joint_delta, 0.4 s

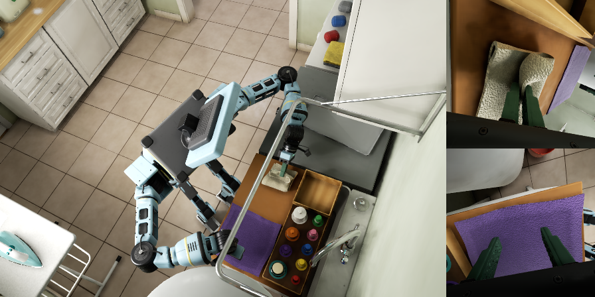R joints 133 44 -96 103 -81 91 -48, 515 -219 94, 0 0 -100, -96 -27 0, 60. L joints 97 78 -72 129 104 -48 59, 431 213 53, 21 -68 -71, 20 -68 71, 7. Torso joints 361. Base. Camera 879 -318 1596, -43 25 -87, 72 68 -16

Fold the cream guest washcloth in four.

L501496501499500499504498 B500500500
